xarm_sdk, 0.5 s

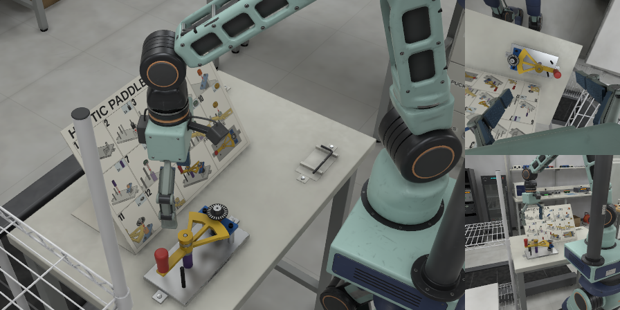R 365 236 234, 0 0 -100, -43 90 0, 138. Base. Camera -88 796 1008, 38 -62 -69, -86 -52 0
arm.set_servo_cartesian([365.4, 235.8, 233.8, 179.8, -0.1, -154.4])
arm.set_gripper_position(849)
base.move(0.0, 0.0, 0.0)

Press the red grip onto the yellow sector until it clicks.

finish()
